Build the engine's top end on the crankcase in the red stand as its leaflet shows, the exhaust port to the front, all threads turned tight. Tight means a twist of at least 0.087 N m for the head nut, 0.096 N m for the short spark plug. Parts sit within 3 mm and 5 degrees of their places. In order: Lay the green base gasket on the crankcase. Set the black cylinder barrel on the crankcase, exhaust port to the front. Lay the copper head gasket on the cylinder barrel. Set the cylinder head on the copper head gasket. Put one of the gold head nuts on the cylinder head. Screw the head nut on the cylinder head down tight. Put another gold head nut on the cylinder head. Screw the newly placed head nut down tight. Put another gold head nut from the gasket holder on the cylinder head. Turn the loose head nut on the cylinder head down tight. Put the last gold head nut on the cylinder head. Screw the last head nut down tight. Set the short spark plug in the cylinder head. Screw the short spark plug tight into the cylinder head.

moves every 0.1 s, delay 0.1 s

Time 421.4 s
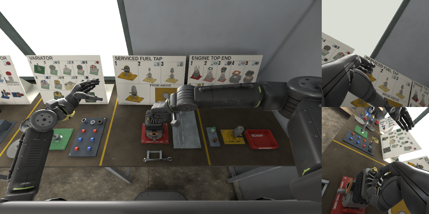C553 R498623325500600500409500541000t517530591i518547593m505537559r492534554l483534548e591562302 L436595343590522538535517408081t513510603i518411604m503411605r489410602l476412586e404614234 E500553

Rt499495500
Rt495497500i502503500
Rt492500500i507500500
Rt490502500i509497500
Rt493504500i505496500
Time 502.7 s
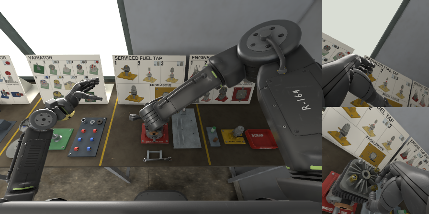C553 R498624325500600500525500597012t514522590i514556592m505536562r492534555l482532549e554537311 L436594343590522538535517408081t513510603i518411604m503411605r489410602l476412586e404614234 E500553

Rr500500501l500500501
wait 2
R501499499500493500500
R501499499500486500500e506493498
R501500499500480500500
R501500499500478500500
R501500498500477500500e520499499
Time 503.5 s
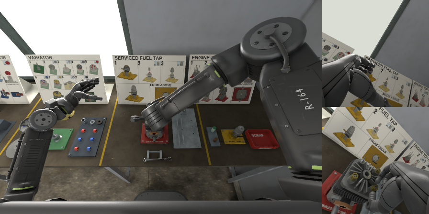C553 R498623325500600500511500599012t514522590i514556592m505536562r492534556l482532550e557535310 L436594343590522538535517408081t513510603i518411604m503411605r489410602l476412586e404614234 E500553

R501499499500476500500e525505499
R502499499500476501500
R502499500500476501500
R502499499500476501500
R501499499500476500500
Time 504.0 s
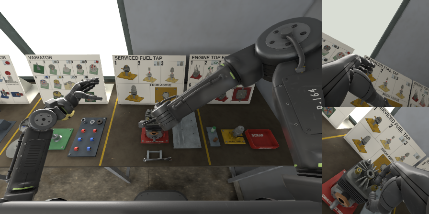C553 R498624325500600500480500598012t514522590i514556592m505536562r492534556l482532550e565536310 L436594343590522538535517408081t513510603i518411604m503411605r489410602l476412586e404614234 E500553

R501499499500476500500
R501500499500476500500
R501499500500476501500e520502496
R501499499500475501500
R501499499500476501500e519505496
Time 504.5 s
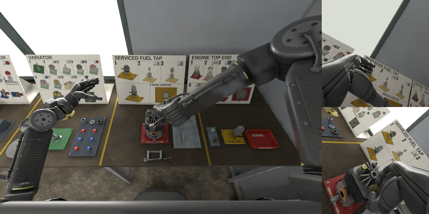C553 R498624325500600500450500587012t514522590i514556592m505536562r492534556l482532550e572535308 L436594343590522538535517408081t513510603i518411604m503411605r489410602l476412586e404614234 E500553

R501500499500477500500e518506496
R501499500500483500500
hold
hold
Rt501503500i500497500
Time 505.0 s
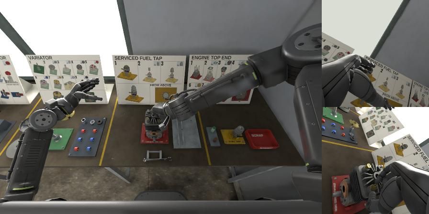C553 R498624325501600500431500572012t514522590i514556592m505536562r492534556l482532550e576536307 L436594343590522538535517408081t513510603i518411604m503411605r489410602l476412586e404614234 E500553

Rt501505500i501495500
R501500499i501495500
Ri500495500
Ri500495500
Rt500501500i501495500
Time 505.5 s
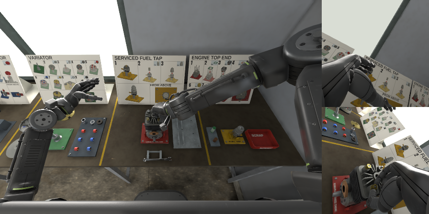C553 R498624325500600500430500572004t515527591i515551592m505536562r492534556l482532550e577536307 L436594343590522538535517408081t513510603i518411604m503411605r489410602l476412586e404614234 E500553

Rt500502500i501495500
Rt500503500i500501500
Rt500504500
Rt500505500
Rt500500499i500499500
Rt501508495i502490495m500500499r500500499l500501499
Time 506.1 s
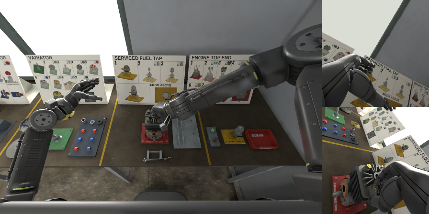C553 R498624325500600500430500572000t515531591i515549592m505536562r492534556l482532550e577537307 L436594343590522538535517408081t513510603i518411604m503411605r489410602l476412586e404614234 E500553

Rt503517488i504482488m500500497r500500497l500501498
Rt504523483i505478482l501500498
Rm500500497l501500498
Rt504523483m500500497r500500498l501500498
Rr500500498
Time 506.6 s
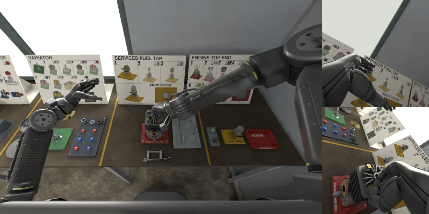C553 R498624325500600500431500572000t514531590i515547592m505536558r492534553l483533547e577536307 L436594343590522538535517408081t513510603i518411604m503411605r489410602l476412586e404614234 E500553

Rm500500497r500500498l500500498
R501500499501501500500
R501500499500506500500m500500498r500500498l500500498
R501500499500511500500
R501500499500516500500m500501498r500500498l500501499
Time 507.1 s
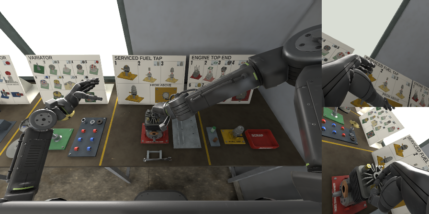C553 R498624325500600500432500574000t514531591i515548592m505536555r492534550l483533544e577537307 L436594343590522538535517408081t513510603i518411604m503411605r489410602l476412586e404614234 E500553

R501500499500518500500
R501500499500519500500
R501500499500520500500r499501499l500501499
R501500498500520500500e489506504
R501500498500520500500
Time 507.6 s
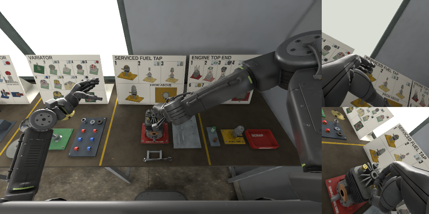C553 R498624325500600500452500588000t512531591i516548592m505537553r492534548l482535543e575540308 L436594343590522538535517408081t513510603i518411604m503411605r489410602l476412586e404614234 E500553

R501500498500520500500
R501500498500519500500r500501499
R501500499500514500500
hold
hold
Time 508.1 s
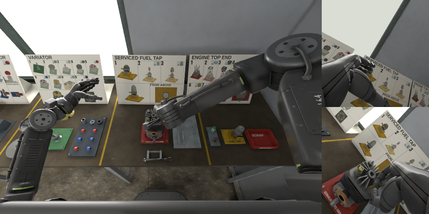C553 R498623325500600500474500596000t512531591i516548592m505537553r491535547l482535543e571542310 L436594343590522538535517408081t513510603i518411604m503411605r489410602l476412586e404614234 E500553

Rt507524482r500501500
hold
hold
Rt504513492i502487492
Rt500500499i500499500r500499500
Rt500499500i500501500
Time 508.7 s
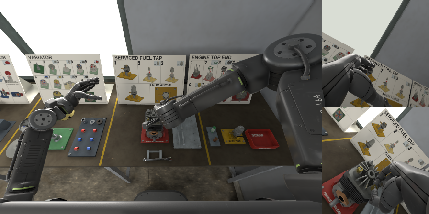C553 R498623325500600500475500597000t512530591i517548592m505537553r492536547l482535543e570543310 L436594343590522538535517408081t513510603i518411604m503411605r489410602l476412586e404614234 E500553

Rt499498500i499502500
R501500498t500498500i499503500
Rt501496500i499505500m500500502r500500501l500499501
Rt502493500i499507499m500500505r500499504l500499504
Rt502495500r500499505l500499504
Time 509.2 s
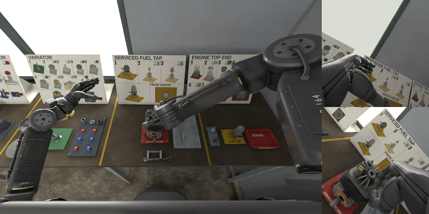C553 R498623325500600500476500597007t513525590i515553592m505537555r492535549l482534544e570543310 L436594343590522538535517408081t513510603i518411604m503411605r489410602l476412586e404614234 E500553

Rm500500505r500499505l500499503
Rm500500504r500500504
Rm500499504r500500502l500500501
Rr500500502l500500501
Rl500500501
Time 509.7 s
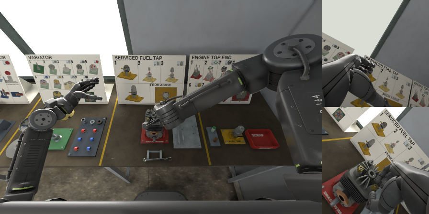C553 R498623325500600500476500597011t514523590i515556591m505536562r492534555l482533548e570543310 L436594343590522538535517408081t513510603i518411604m503411605r489410602l476412586e404614234 E500553

Rl500500501
Rl500500501
Rl500500501
hold
Rl501500501
hold
R501499499500496500500
R501499499500489500500
R501499500500482500500e510492497
R501499500500478500500
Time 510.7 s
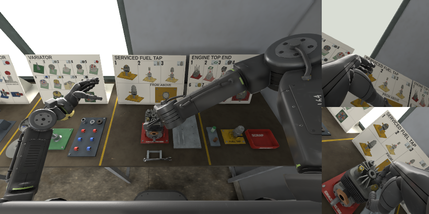C553 R498623325500600500470500595011t514523590i515556591m505536562r492534555l482533550e571542310 L436594343590522538535517408081t513510603i518411604m503411605r489410602l476412586e404614234 E500553

R501499500500476500500
R501500499500475501500
R501500499500474501500
R501499499500474501500e508489495
R501499499500475501500
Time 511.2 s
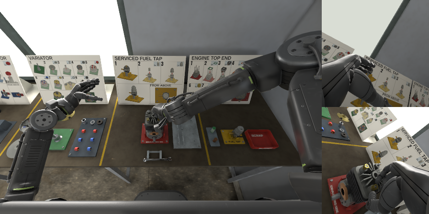C553 R498624325500600500441500581011t514523590i515556591m505536562r492534555l482533550e576540308 L436595343590522538535517408081t513510603i518411604m503411605r489410602l476412586e404614234 E500553

R501499499500475500500
R501499499500475500500e505489496
R501499500500475500500
R501499500500475500500
R500499500500475501500
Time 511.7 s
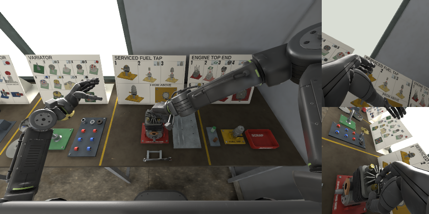C553 R498624325501600500418500557011t514523590i515556591m505536562r492534555l482533550e577535307 L436594343590522538535517408081t513510603i518411604m503411605r489410602l476412586e404614234 E500553

R500499499500475501500
R500499499500475500500
R500498500501476501500
R500498500501478501500e470478499
R501499499500479500500e482489500
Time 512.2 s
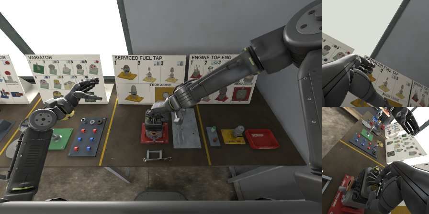C553 R498623325499600501403499525011t514523590i515556591m505536562r492534555l482533550e568524306 L436594343590522538535517408081t513510603i518411604m503411605r489410602l476412586e404614234 E500553

R502500498499478499500
R503500498499477498500
R504501499500481498500
hold
R502500499
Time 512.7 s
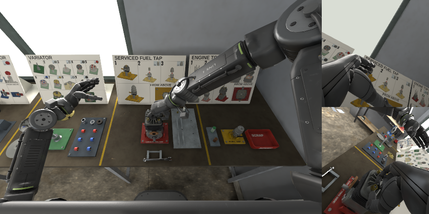C553 R498624325500600500400500499011t514523590i515556591m505536562r492534555l482533550e565524306 L436594343590522538535517408081t513510603i518411604m503411605r489410602l476412586e404614234 E500553

Rt501502500i500498500
Rt501505500i501495500
Ri500495500
Ri500495500
Ri500495500
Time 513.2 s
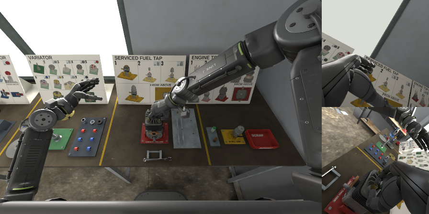C553 R498624325500600501400500498004t515527591i515551592m505536562r492534555l482533550e565524306 L436594343590522538535517408081t513510603i518411604m503411605r489410602l476412586e404614234 E500553

Rt500501500i501495500
Rt500502500i500501500
Rt500503500
Rt500504500
Rt500504500
Rt500502499i500497499
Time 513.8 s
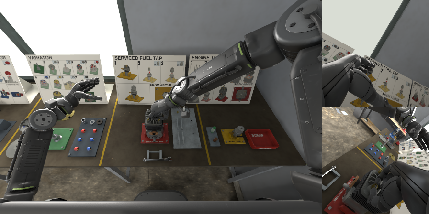C553 R498624325500600501400500498001t515531591i515551592m505536562r492534555l483533550e565524306 L436594343590522538535517408081t513510603i518411604m503411605r489410602l476412586e404614234 E500553

Rt501511493i502488493m500500498r500500498l500500499
Rt503518487i505481487m500500497l500500498
Rt503521484i505479484r500500497
Rt503522483m500500497l500500498
Rr500500498l500500498
Ri505478484m500500497r500500498
Rr500500498l500500498
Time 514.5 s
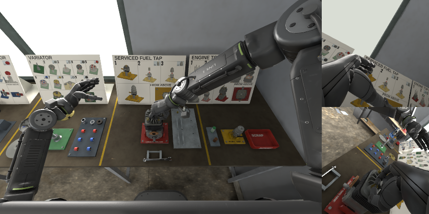C553 R498624325500600501400500498000t515532590i515550592m506536557r492534552l482533547e565524306 L436594343590522538535517408081t513510603i518411604m503411605r489410602l476412586e404614234 E500553

R501500499500501500500
R501500499500505500500t504522483m500500497r500500498l500501498
R501500499500511500500
R501500499500516500500
R501500499500518500500m500501499r500501498l500501499
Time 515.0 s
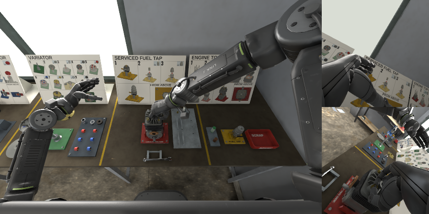C553 R498624325500600501400500504000t515532591i515550592m506536554r492534549l482534544e565524306 L436594343590522538535517408081t513510603i518411604m503411605r489410602l476412586e404614234 E500553

R501500499500519500500
R501500499500520500500
R501500500500520500500
R501500500500520500500r500501499l500500499
R501500500500520500500
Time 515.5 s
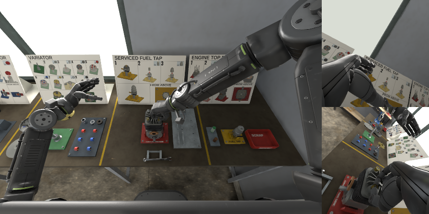C553 R498624325500600501404500529000t514532591i516550592m506537553r492534547l482535543e566523306 L436594343590522538535517408081t513510603i518411604m503411605r489410602l476412586e404614234 E500553

R501500500500519500500
R501500500500515499500
hold
hold
hold
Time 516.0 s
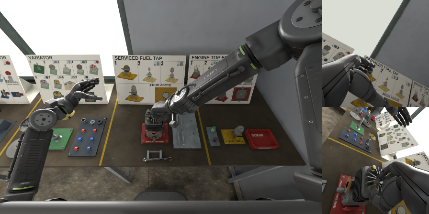C553 R498624325500600501412500547000t513532591i516550592m506537553r492535547l482535542e565522306 L436594343590522538535517408081t513510603i518411604m503411605r489410602l476412586e404614234 E500553

hold
hold
Rt504514492i502486492
Rt500501499i500498499
Rt500499500i500501500
R501500499t499498500i499502500
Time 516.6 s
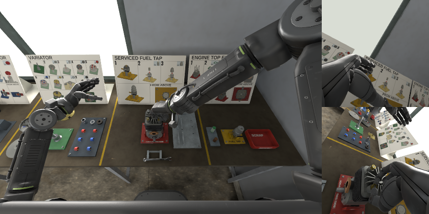C553 R498624325501600500412500548000t513531591i516550592m506537553r492535547l482535542e565522305 L436594343590522538535517408081t513510603i518411604m503411605r489410602l476412586e404614234 E500553

Rt500498500i499503500
Rt500497500i499503500
Rt501493500i499506500m500499503r500499503l500500501
Ri499504500m500499506l500498504
Rt501496500m500499506r500499506l500499503
Rm500500505l501499505
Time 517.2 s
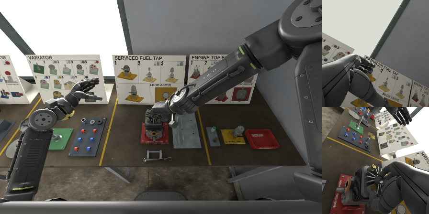C553 R498624325501600500412500548010t513524591i515556592m506536556r492534549l482534544e565522305 L436594343590522538535517408081t513510603i518411604m503411605r489410602l476412586e404614234 E500553

Rm500500504
Rr500500502l501499503
Rt501500500
Rr500500502l500500501
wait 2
R501493499
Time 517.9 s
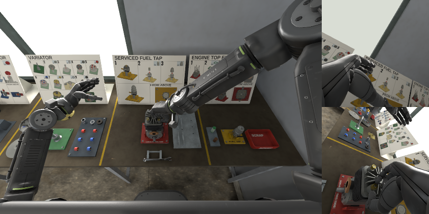C553 R498624325501600500412500548011t514523591i514557592m506536562r492534555l482533550e565522305 L436594343590522538535517408081t513510603i518411604m503411605r489410602l476412586e404614234 E500553

R501486499
R501481499
R501480498
R501485498
hold
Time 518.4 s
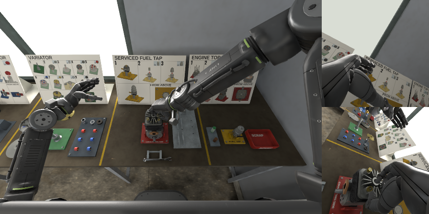C553 R498618325501600501412500548011t514523591i514557592m506536562r492534555l482533550e564516303 L436594343590522538535517408081t513510603i518411604m503411605r489410602l476412586e404614234 E500553

hold
hold
hold
R507495508502502499500
R514491517505505496500e502492495
R524491532508507493500e509496496
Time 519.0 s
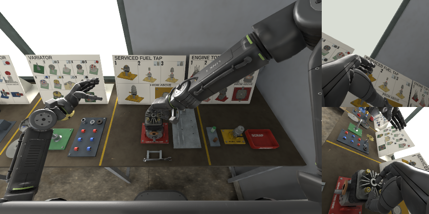C553 R499617326501600501413500549011t514523591i514557592m506536562r492534555l482533550e565514302 L436594343590522538535517408081t513510603i518411604m503411605r489410602l476412586e404614234 E500553

R533494543510509491500e515503498
R539502551511510490500e519513503
R541511554512511490500e522524507
R539523552513511489500e524540512
R537534548513512489500e526556515
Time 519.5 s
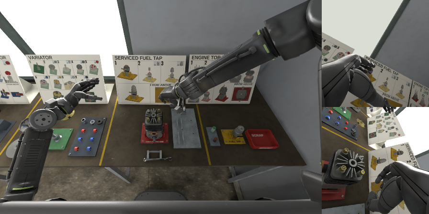C553 R510616342512599512419502558011t515523591i514557592m506536562r492534555l482533550e570516302 L436594343590522538535517408081t513510603i518411604m503411605r489410602l476412586e404614234 E500553

R533545542513512488500e527571515
R530553537513512488500e522580513
R526558532514512488500e517588509
R522560528514512489500e510589503
R518563521513511490500e501586499
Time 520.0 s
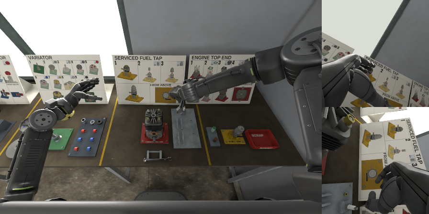C553 R522632359529593524429504570011t515523591i514557592m506536562r492534555l482533550e578541307 L436594343590522538535517408081t513510603i518411604m503411605r489410602l476412586e404614234 E500553

R513566514512510491500
R508562506511509492500
R503553502509507493500
R500535499507505495500
hold
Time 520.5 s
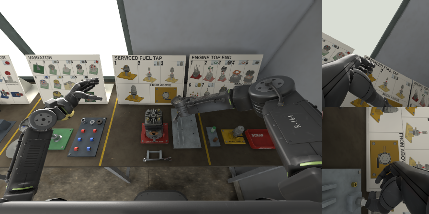C553 R528655365543584532439502579011t515523591i514557592m506536562r492534555l482533550e575568307 L436594343590522538535517408081t513510603i518411604m503411605r489410602l476412586e404614234 E500553

hold
hold
R500501499
hold
hold
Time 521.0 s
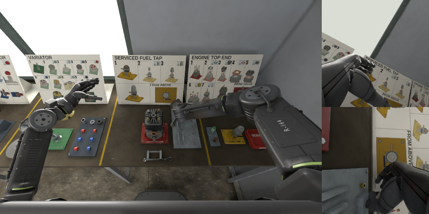C553 R527660365546582534441500581011t515523591i514557592m506536562r492534555l482533550e572573306 L436594343590522538535517408081t513510603i518411604m503411605r489410602l476412586e404614234 E500553

R500501499498501504500
R500502499495503508500
R500504499493505512500
R500505499491506514500e506499498
R500505499491506514500e504500499
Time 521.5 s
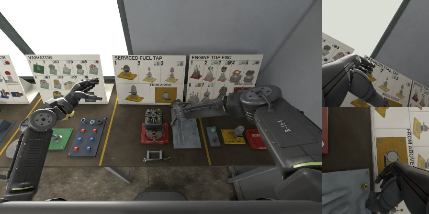C553 R527661365542586530443500582011t515523591i514557592m506536562r492534555l482533550e573574306 L436594343590522538535517408081t513510603i518411604m503411605r489410602l476412586e404614234 E500553

R501505500492506513500
R501506500494504510500
R501509499
R500511499
R500512499
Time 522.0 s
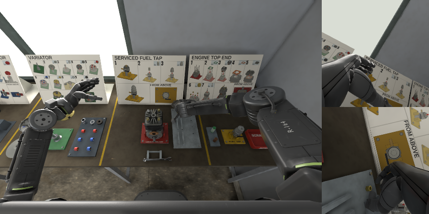C553 R527664365530594518448500586011t515523591i514557592m506536562r492534555l482533550e575574305 L436594343590522538535517408081t513510603i518411604m503411605r489410602l476412586e404614234 E500553

R500509498
R501505499500501500500
hold
Rt500502500i500497500
Rt500505500i501495500
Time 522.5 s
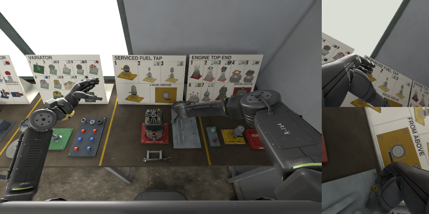C553 R526667365529594518449500586011t515523591i514557592m506536562r492534555l482533550e574577305 L436594343590522538535517408081t513510603i518411604m503411605r489410602l476412586e404614234 E500553

hold
Ri501495500
Ri500495500
hold
Rt500501500i500495501
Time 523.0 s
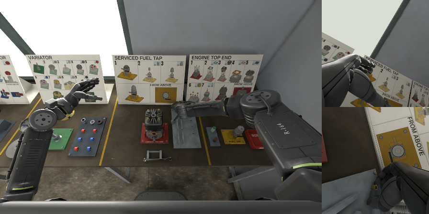C553 R526667365529594517449500586003t514528591i515550591m506536562r492534555l482533550e574577305 L436594343590522538535517408081t513510603i518411604m503411605r489410602l476412586e404614234 E500553

Rt500498500i500499500
Rt500501498i500498498m500501499r500500499
R501501498t501504497i501496497m500500498r500500497l500500498
Rt501506497m500500497
Rt501504498m500500497
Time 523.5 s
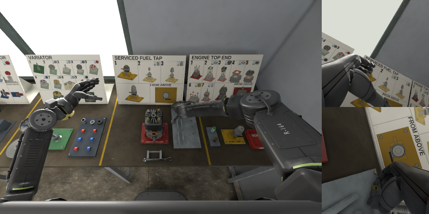C553 R527667365529594517449500586002t514528590i516547590m506537561r492534554l482533549e574577305 L436594343590522538535517408081t513510603i518411604m503411605r489410602l476412586e404614234 E500553

Rt500503500i500498500m500500497r500500498l501500498
Rt500502500m500500497r500500498
Rr499500498l500500498
Rr499501498
Rl500501499
